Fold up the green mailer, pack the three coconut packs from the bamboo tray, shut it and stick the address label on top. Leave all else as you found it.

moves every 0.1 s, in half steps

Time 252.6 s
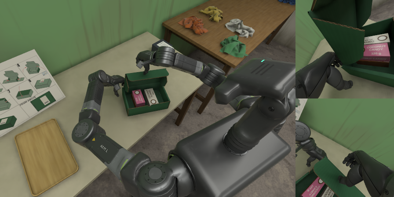C553 R513657411491598516451482585042t514519625i521576626m504576625r487577622l472579609e599647400 L485706415517598501445511417063t515492624i521415625m504414625r488414622l472411609e465658319

R514518460
R514518460
R514520462t501497500
R511524465t501496500
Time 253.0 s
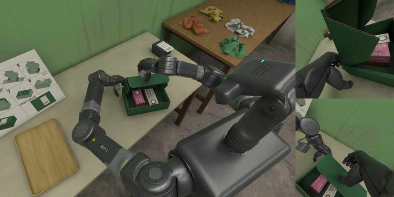C553 R515661403491598516450482585043t515519624i521576626m504576625r487577622l472579609e600650399 L485706415517598501445511417063t515492624i521415625m504414625r488414622l472411609e465658319

R510530471502500500500
R508536477504500501500
R507540481506500503500
R508550485506500503500i500502500
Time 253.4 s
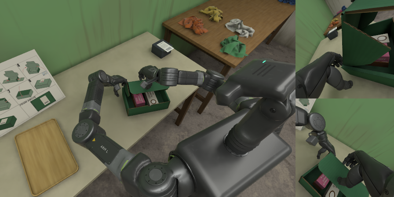C553 R517668398489597519451478584046t516514624i521576626m504576625r487577622l472579609e601655398 L485706414517598501445511417063t515492624i521415625m504414625r488414622l472411609e465658319

R507552491506502503500t500501500
R505544491511500506500t499502500
R505542491519500511500t499505500i500498500m500499500r500495500l500496500e521524495
R507538491524500514500t500509499i500495500m501498500r500494500l500494500
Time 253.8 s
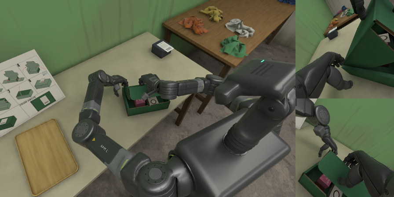C553 R517677396483594529453466581046t516515625i521577625m504576625r487574622l472576609e605661396 L485706415517598501445511417063t515492624i521415625m504414625r488414622l472411609e465658319

R507534493528500516500
R507532495532500519500
R507532497532500517500
R505532495528500516500
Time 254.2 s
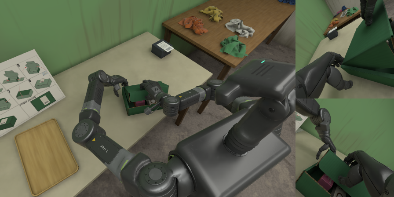C553 R518684395472583548458444572041t516518624i521575626m504574625r487571622l472573609e610667394 L485706415517598501445511417063t515492624i521415625m504414625r488414622l472411609e465658319

R506532489524500514500i500496499m500498500r500498500l500498500e512522490
R506532487517500511500t500503500m500499500e507518491
R505528491511500506500t501502500i500497500
R505516495t501502500
